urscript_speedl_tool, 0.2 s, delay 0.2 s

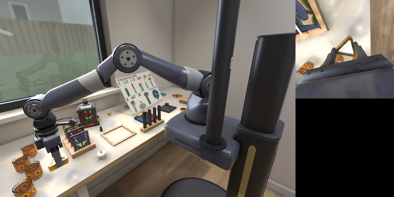R -375 384 434, 0 100 0, 70 0 -71, 57. Base. Camera 451, -2 33 94, 100 5 0

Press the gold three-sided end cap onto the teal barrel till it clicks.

speedl(in_tool([0.212, -0.005, -0.160, 0.01, 0.01, 0.22]), a=5)
rq_move(146)
set_base([0.000, 0.000, 0.00])
